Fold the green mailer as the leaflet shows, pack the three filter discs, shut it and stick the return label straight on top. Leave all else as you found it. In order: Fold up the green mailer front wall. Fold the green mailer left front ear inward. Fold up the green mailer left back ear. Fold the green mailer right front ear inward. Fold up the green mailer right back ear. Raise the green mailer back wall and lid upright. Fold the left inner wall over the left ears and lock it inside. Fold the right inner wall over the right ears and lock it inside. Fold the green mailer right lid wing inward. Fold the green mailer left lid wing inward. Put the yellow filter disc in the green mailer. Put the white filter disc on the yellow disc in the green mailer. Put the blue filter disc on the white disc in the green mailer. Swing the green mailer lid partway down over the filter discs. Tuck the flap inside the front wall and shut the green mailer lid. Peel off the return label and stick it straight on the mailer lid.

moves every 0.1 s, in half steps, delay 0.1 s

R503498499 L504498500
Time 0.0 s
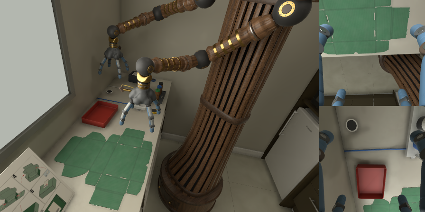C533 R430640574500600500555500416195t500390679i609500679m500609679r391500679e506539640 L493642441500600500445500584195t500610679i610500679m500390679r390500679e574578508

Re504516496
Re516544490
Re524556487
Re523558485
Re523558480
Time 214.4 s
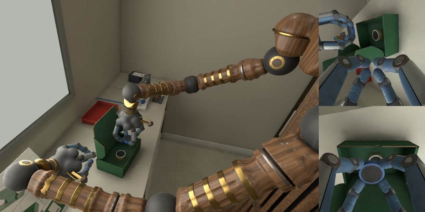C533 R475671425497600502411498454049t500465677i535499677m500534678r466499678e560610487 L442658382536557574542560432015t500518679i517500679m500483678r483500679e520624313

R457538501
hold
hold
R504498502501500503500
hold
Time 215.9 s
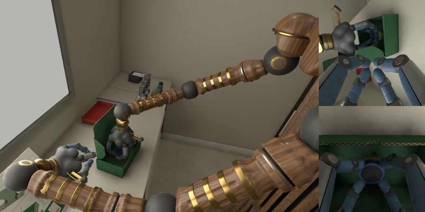C533 R469694425496600502411497454049t500465677i535499677m500534678r466499678e560615480 L442658382536557574542560432015t500518679i517500679m500483678r483500679e520624313

hold
hold
R504498502
R505498503
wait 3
R502498501t500504498i495500498m499495498r506499497
Rt500501500i499500500m500499500r501500500
Rt500499500i501500500m500501500r499500500
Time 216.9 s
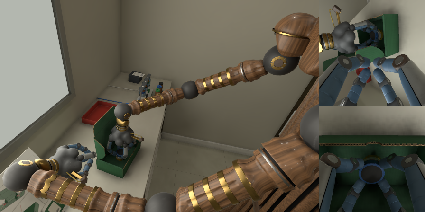C533 R469694425496600502411497454051t500464678i536499678m500534679r465499678e560615480 L442658382536557574542560432015t500518679i517500679m500483678r483500679e520624313

Rt500498500i502500500m500502500r499500500
Rt500498500i502500500m500502500r498500500
Rt500497500i503500500m500503500r498500500
Rt500495500i505500500m500507500r494500500
Rt500496500m500507500r494500500
Rt500497501i504501501
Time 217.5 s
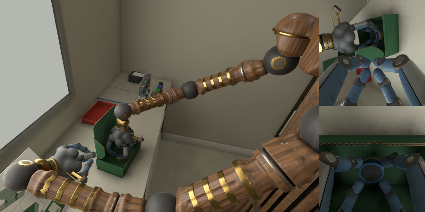C533 R469694425496600502411497454059t500460678i539499678m500538679r462499678e560615480 L442658382536557574542560432015t500518679i517500679m500483678r483500679e520624313

Rr497501501
R504492502
R504480502i501500500
R504456504497500501500i501500500
R508426506496500500500
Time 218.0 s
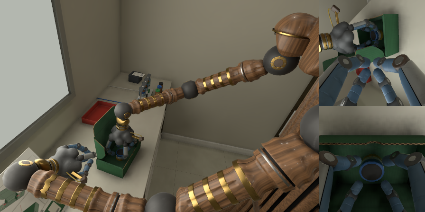C533 R469692426496600502411497454067t500457679i543500679m500543679r456500679e561615481 L442658382536557574542560432015t500518679i517500679m500483678r483500679e520624313

R513408513492500503500
R522406522487498505500e519486547
R530408530480498504500e532492554
R531408536478498505500e540498551
R530412539475500505500e546504547
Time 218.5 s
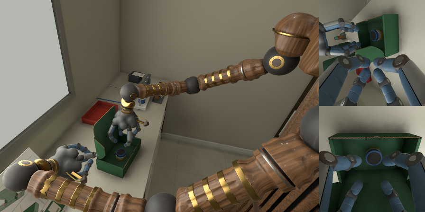C533 R473669429492599492412489454067t500457679i544500679m500543679r456500679e566612492 L442658382536557574542560432015t500518679i517500679m500483678r483500679e520624313

R529414545472500506500e551506545
R524426556470498507500e555512543
R515444565467498508500e558516535
R504466573466498510500e556518526
R493486581466498510500
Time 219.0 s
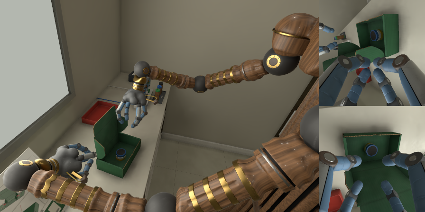C533 R479648444484592463414468459067t500457679i544500679m500543679r456500679e585617505 L442658382536557574542560432015t500518679i517500679m500483678r483500679e520624313

R486506582467498508500
R479520579467500508500
R470530574466500510500
R463540571468500511500
R461546565471500510500
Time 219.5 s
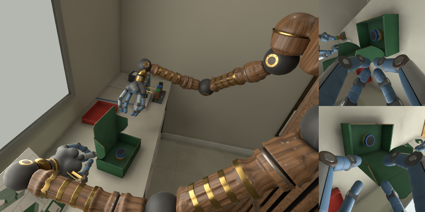C533 R474650463478576439418451470067t500457679i544500679m500543679r456500679e592621506 L442658382536557574542560432015t500518679i517500679m500483678r483500679e520624313

R462548559471500510500
R467542548476500508500
R483522525488502505500
hold
hold
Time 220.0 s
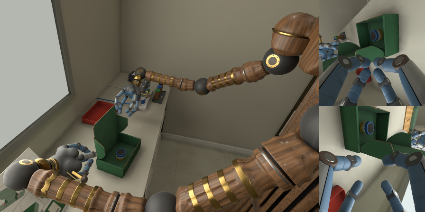C533 R464661477473557422422439483067t500457679i544500679m500543679r456500679e585619503 L442658382536557574542560432015t500518679i517500679m500483678r483500679e520624313

hold
R502498496500500500500
R501500498t500501500i499500500m500499500r502500500
R499500493t500506500i494500500m500494500r507500500 L500500509500498500500
R495498482t500511500i488500500m500488500r513500500 L498502521500494500500
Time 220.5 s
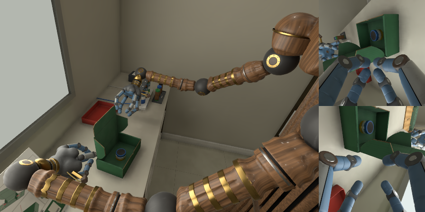C533 R464661476472557423422439483067t500457679i544500679m500543679r457500679e585619503 L442658382536557574542560432015t500518679i517500679m500483678r483500679e520624313

R495498475t500512500i488500500m500488500r513500500 L497502528500492500500
R495498475t500512500i488500500m500488500r513500499e483492498 L497502528500490500500
R494498477t500512500i488500500m500488500r513500499 L497502528500490500500
R493498479500500500500t500512500i488500500m500488500r512500500 L497504528500490500500
R494498477t500502499i496500499m500496499r503500499 L497504528500490500500
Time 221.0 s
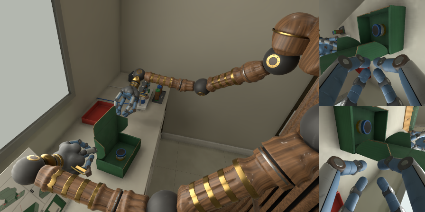C533 R462661471473557423422439483034t500474679i528500679m500528679r474500679e584619502 L441659390531557576547560435015t500518679i517500679m500483678r483500679e522626315

R495498475t500510495i484500492m500484492r516500492 L495502529501490503500
R495498475500498500500t500503500i496500500m500496500r503500500 L496502527501490503500
R494498477t500507497i490500495m500490495r510500495 L497502528500490500500
R494498477t500514492i480500487m500480487r520500487 L502502528
R495498473t500497502i503500502m500503502r497500502 L507500526
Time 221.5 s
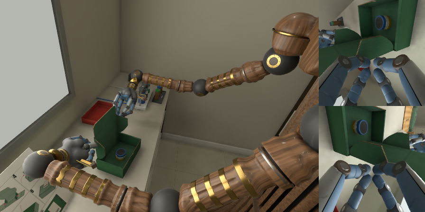C533 R459661464474557422422440482008t500485676i513500675m500513675r488500675e581619499 L439661399524557578553560440015t500518679i517500679m500483678r483500679e524628319

R500498478t500502500i496500499m500495499r504500499 L509498518
R507498486t500496502i504500503m500504503r496500503 L512496508i501500500
R520502486503500504500t500504498i496501499m500494497r506500497 L525500499502500505500
R535506484505500509500t500497502i509501505m500505503r494500503 L538506492504500511500i504499502
R545510482503500513500i510501506 L546510487505500512500i505498503
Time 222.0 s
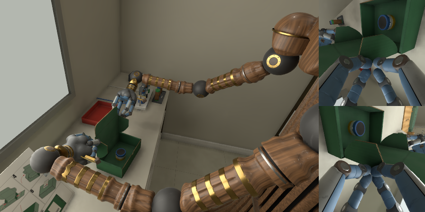C533 R460661460473558423423439482008t500485677i510499674m500513676r488500676e583622498 L441661401522558579552561440015t500518679i514501677m500483678r483500679e527630319

R547512481502500514500t500497502i512501507e552540490 L549512486505500512500i506498503
R546518480505500513500i512501507 L546516487505500513500i507498504
R543522481505500513500i513501507 L543520490505500513500i509498504
R540526482504498515500i513500506 L540526491505502513500i510499505
R537530483505498516500i512500505 L539530493505502516500i511499505
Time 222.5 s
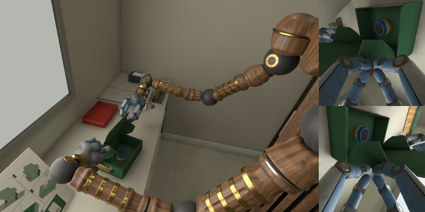C533 R471664457465556425431431480015t500482679i515500678m500517678r483500678e599633494 L452664398515557581545569444015t500518679i513500676m499483678r483500679e543642317

R536534482509500518500i512500505 L537534494504500520500i510499505
R534536481513502520500 L537536494500498522500i509498504m502500500
R531538482518502518500 L535536493497496525500
R529538483520504514500 L534540494493496523500m502500501
R523538485521506508500 L529540496488496519500i505497502
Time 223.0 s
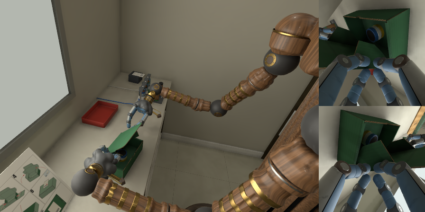C533 R480673455455557431443422473015t500482679i519500679m500517679r483500678e614645482 L461673395503557582531578445016t500518679i520501680m500482679r483500679e560650317

R520540486519506503500e528520460 L526540497486494511500i504497502
R516524499512504499500i507502503 L513526491491496505500i503496502
R511502519503500499500i506502502 L498506481i501494501m500502499
R508490533497498501500i504502501 L487494471503502499500m500505498
R506488537495498502500i497501499 L486488466505502498500i498496499
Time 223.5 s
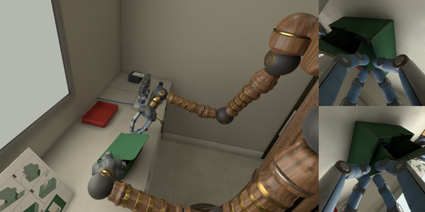C533 R485679456450562440445424466015t500482679i525500682m500517679r483500678e621649475 L464679391494562578525577441020t500518679i523499681m501478681r483500679e569653318

R506490523i493500497 L492490476i496501498m499503499
Ri493499497 L498494490i496503498m499500500
Ri495499498 Li497503498
R503498499
hold
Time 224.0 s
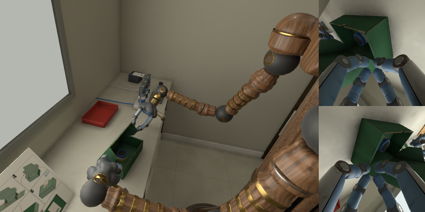C533 R485678460450561438446422467015t500482679i518500679m500517679r483500678e621648477 L462678387495561579525578442015t500518679i518500679m500483679r483500679e567653317

hold
hold
R501500498
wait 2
R527462482515496501500t500499500i501500500m500502500r498500501 L494504504502502492500t500501500i501500500m500498500r498500500
R553424464530494502500t500493500i507500500m500508500r492500501e523512480 L486506506503504486500t500506500i506500500m500494500r494500500
R561410454537494502500t500488500i512500499m500513500r487500500e523510480 L483506507503504486500m500494500
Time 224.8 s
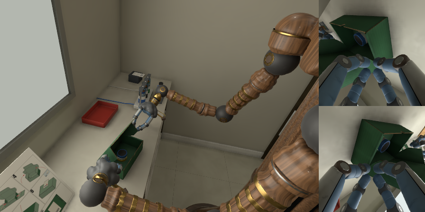C533 R489673458451565442447425461017t500482679i518500679m500518678r482500679e624650474 L461679388498560580528577442017t500518679i519500679m500482679r482500678e563651316

R556414450537492502500t500485500i516500500m500516500r484500500 L484506505501502485500
R544422443537490502500i512500500 L483506507501502485500
R530430439538490501500 L483508507501504485500
R515442429538492501500 L484508510501504485500
R502452423537492502500 L484508510501502485500
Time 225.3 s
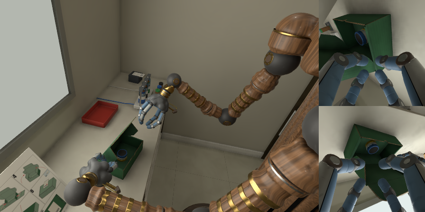C533 R500653444453581465451443433049t500466679i534500679m500534678r465500679e621649476 L456681390510559580537573442027t500524679i524500679m500477679r477500679e551646316

R491462424535492502500 L485506508503502486500
R483468427532492503500 L486504506502502487500
R475472432534492503500 L486506506502502487500
R472476439534492503500 L486506506503502486500
R467478446534492503500 L486506506501502485500
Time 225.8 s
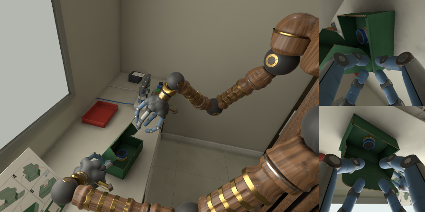C533 R495644426453588491457468415050t500465679i535500679m500535678r465500679e595637485 L452683393520555581546568443027t500524679i524500679m500477679r477500679e540640317

R462480450536492504500 L485506508501504485500
R460482455536492504500 L484506510501504485500
R458484459536492504500e397436483 L483506507501502485500
R468488471528494503500 L490502506501502489500
R488492488
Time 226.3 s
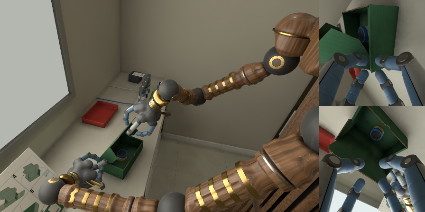C533 R484640415451586515464495407050t500465679i535500679m500535678r465500679e572624482 L448685395530550581553562442027t500524679i524500679m500477679r477500679e529632319

L504498502
hold
L504496502
R502500501
hold
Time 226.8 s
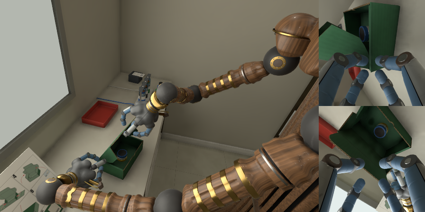C533 R483639414451585519465500406050t500465679i535500679m500535678r465500679e567622481 L447685395531550581554561442027t500524679i524500679m500477679r477500679e527631320

R502500501 L502498501
hold
L504496502
hold
R502500501
R499502502 L504500502
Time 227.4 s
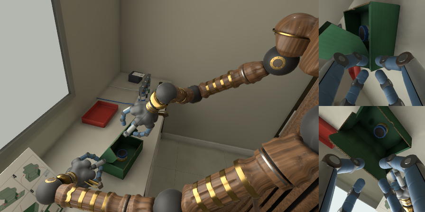C533 R483639414451585519465500406050t500465679i535500679m500535678r465500679e568622481 L447685395531550581554561442027t500524679i524500679m500477679r477500679e527631320

R491514505 L508508511
R485528508 L510516516500498500500
R488536507499498502500 L510520512
R500538504 L505516503
R528542494 L504510500499500502500
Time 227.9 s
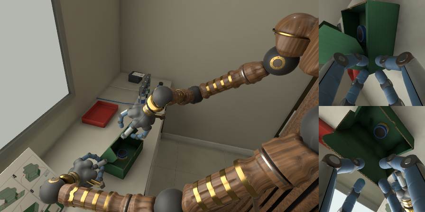C533 R479646415450585518465500406050t500465679i535500679m500535678r465500679e571624482 L448689397530550581554561443029t500524679i525499679m502475679r477500679e527631321

R553546484 Li498502500m497502499
R562548479 L505506503i497503500
R559550480r501501500 Li496504499m496504498
R555556483e538526496 Li496505499m495504498
R551560483e539524497 Li496506499m495505498
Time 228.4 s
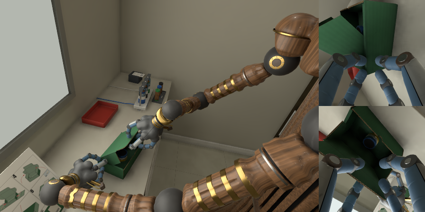C533 R493659410450585518466499406050t500465679i535500679m500535678r464500679e583633480 L448689397530549582554562443030t500524679i526497680m503474680r477500679e527631321

R545564486r503500499e540524495
R539570488e538522496 Li495507499m494505498
R532574489 Lm494506498
R526574493r504499499 Li495507498
R521576495 Li495507498m494506497
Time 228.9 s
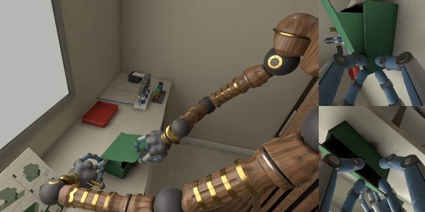C533 R503678406450585518466500406050t500465679i535500679m500535678r464500679e594639480 L448689397530549582554562443029t500524679i525498680m502475680r477500679e527631321

R513578497 Li495508497m493506497
R496576503r504500498 Lm493506497
R488558507r503500499
R498506504 Li495508498
R507450499 Lm493506497
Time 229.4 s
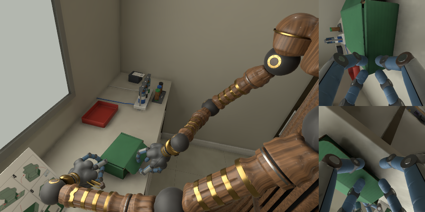C533 R503696406450584519466500406050t500465679i535500679m500535678r467500677e597641479 L448689397530549582554562443028t500524679i525499679m501476679r477500679e527631321

R504422500 Li494508498
R496418503r498500501
R488416505r498500501
R486416506r497500501
R489418504 Li494509497
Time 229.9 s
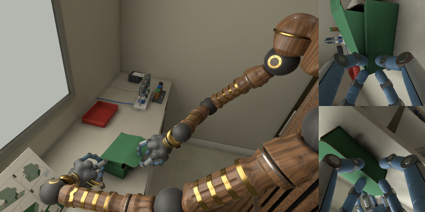C533 R503676406450585518466500406050t500465679i535500679m500535678r467500678e591638479 L448689397530549582554562443028t500524679i524499679m501476679r477500679e527630321

R495418502
R502416501 Lm492506498
R508426497
R508456497 Li493509497m492506498
hold
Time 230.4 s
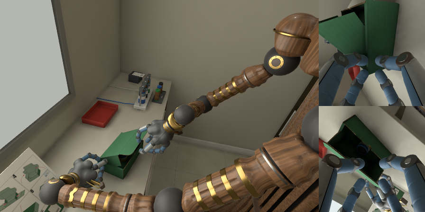C533 R502656406450585518466499406050t500465679i535500679m500535678r466500679e584635478 L448688397530549582554562443027t500524679i524500679m501477679r477500679e527631321

hold
R501502503501500503500
R499504502505500512500t500506500i494500500m500495500r506500500
R498508499509502522500t500511500i489500500m500489500r512500500e505494516
R499510497510502529500t500512500i488500500m500489500r512500500 Lm491505498
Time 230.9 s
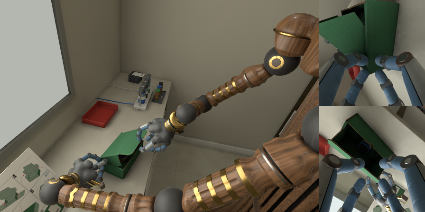C533 R502655407447583519466500406048t500467679i534500679m500534678r466500679e584635479 L448688397530549582554562443027t500524679i524500679m501477679r477500679e527631321

R500512500512500530500t500512500i488500500m500488500r513500500
R500512500512500530500t500511500i488500500m500488500r512500500 Li492509497
R498510499510500529500t500505500i494500500m500490500r506500500
R498512499510500529500t500504499i494500499m500494499r505500499
R496514500509500527500t500503499i495500498m500496498r505500498 Li493509496
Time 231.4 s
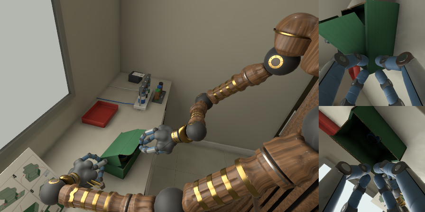C533 R501658406425560528465500406012t500484679i517500679m500516679r484500680e586633484 L448688397530549582554562443027t500524679i524500679m500477679r477500679e527630321

R487514503505500516500t500509496i487500494m500490494r513500493
R479518507t500501499i497500498m500497499r504500498
R480528508503500504500t500506496i490500494m500489495r511500494
R485540508504500506500t500498501i502500501m500503501r498500501
R479542510501500507500t500504499i495500498m500496498r505501498 Lm491504498
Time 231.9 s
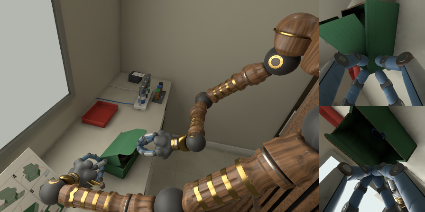C533 R497663408419549531465500407004t500487677i511499677m500511677r489499677e586633484 L448688397530549582554562443027t500524679i524500679m500477679r477500679e527630321

R471540510500498504500t500508496i489501494m500491494r512501493
R462534513t500505498i494500497m499495498r506501497
R459530515t500504498i496501498m499497498r506501497 Lm494504498
R455524518m500498499
R455518518t500504498i495501498m500497499r507501497
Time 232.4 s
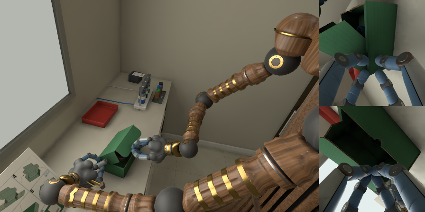C533 R488672411417546531465500406004t500487678i511499677m500511676r488499678e586632485 L448688397530549582554562443027t500524679i524501679m499477679r477500679e527630321

R456514516t500505497i494501496m500495497r507501496 Li493508496
R465512512i493500496m500494497r508501496 Lm493503498
R497500501t500504498i495500497m500496498r505501497 Li493507496
R535488488t500501500i498500500m500499500r502501500
R554482482t500498501i503500502m500502502r497501502
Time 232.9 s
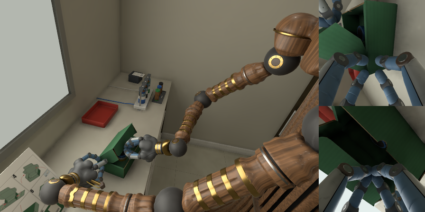C533 R482674413417547531465500406004t500488678i511500677m500512677r489500677e585632485 L448688397530549582554562443028t500524679i525500679m500476678r477500679e527630321

R557482479e506506496
R555484478 Li492508497m493504499
R552486481r499500500
R535492488
hold
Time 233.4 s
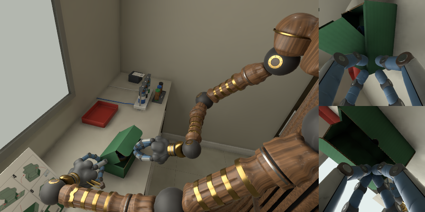C533 R496670408417547530466500406008t500486679i514500679m500514679r486500679e588634485 L448688397530549582554562443028t500524679i524500679m500476679r477500679e527631321

hold
Li492508496
R504500500t500497500i503500500m500503500r497500500
R518494495t500492500i509500500m500509500r492500500
R534490490t500487500i514500500m500514500r486500500 Li491508496
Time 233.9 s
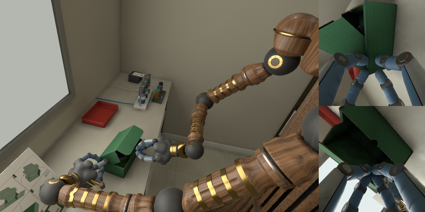C533 R497670408417547531465500406009t500485679i514500679m500514679r486500679e588634485 L448688397530549582554562443028t500524679i524500679m500476679r477500679e527630321

R540488486t500484500i517500500m500517500r483500500
R537486489498502499500t500482500i519500500m500519500r481500500
R514476503491510491500t500485500i517500500m500517500r483500500
R488464519481516484500t500490500
R474462525477520480500i506500501
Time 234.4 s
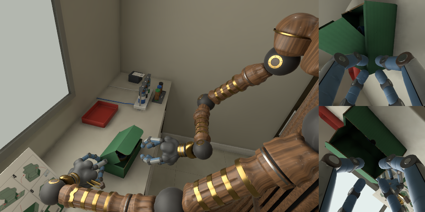C533 R504666406419550532463498407055t500462679i537500678m500537678r463500678e590636483 L448688397530549582554562443028t500524679i524500679m500476679r477500679e527630321

R473462527477520480500
R473464522477520480500
R472466520477520480500
R470470516476520481500 Lm494504499
R467472517478520482500e468496471
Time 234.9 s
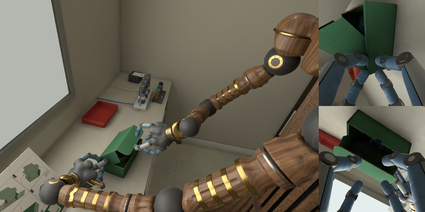C533 R497656413440574531443486419065t500458679i543500679m500542678r457500678e590641473 L448688397530549582554562443028t500524679i524500679m500476679r477500679e527630321

R468476515478520482500e460488478 Li491508495
R465478516476520481500
R466482519477518480500
R465486521477518480500
R465490521476520481500
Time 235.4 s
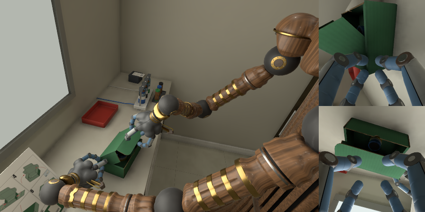C533 R489652416458588523427483434065t500458679i543500679m500542678r457500678e581637468 L448688397530549582554562443028t500524679i524500679m500476679r477500679e527631321

R464494523476520481500
R463496524476520481500
R466496523478518482500e466472506 Li490507495
R480498514487510489500 Lm493503498
hold
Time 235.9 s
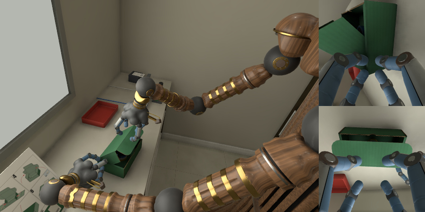C533 R480651421479597508413485452065t500458679i543500679m500542678r457500678e571631467 L448688397530549582554562443028t500524679i524500679m500476679r477500679e527631321

hold
hold
R504516502 Li490508495
R504534500 Lm494504498
R506542501
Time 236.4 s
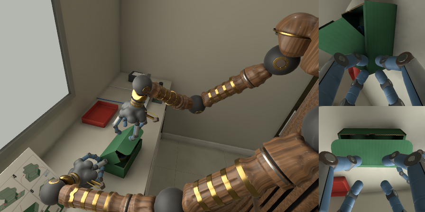C533 R479652422480598507413485454065t500458679i543500679m500542678r457500678e571631467 L448688397530549582554562443028t500524679i524500679m500476679r477500679e527630321

R506540501
R504540500499500502500
R500540500502500505500
R499540502504500515500 Li489508495
R498536504507502526500 Lm494505499
